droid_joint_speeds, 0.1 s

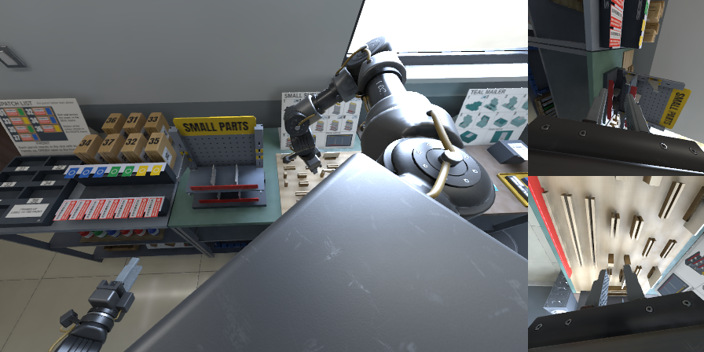R joints 88 58 -134 110 -71 -20 73, 326 -523 148, -18 -36 -92, 94 -34 -6, 26. L joints -8 47 -31 122 -11 -19 118, 422 189 187, 67 -61 -42, 22 -37 90, 30. Torso joints 931. Base. Head -41 56. Camera 104 -47 795, 43 -37 -83, -65 -76 0

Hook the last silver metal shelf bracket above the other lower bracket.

[-0.32, 0.27, 0.15, -0.68, 0.10, 0.07, -0.31, 0.76, 0.01, 0.00, 0.00, -0.01, 0.00, 0.00, 0.00, 0.73, 0.000, 0.000, 0.000, 0.00, 0.00, 0.00]
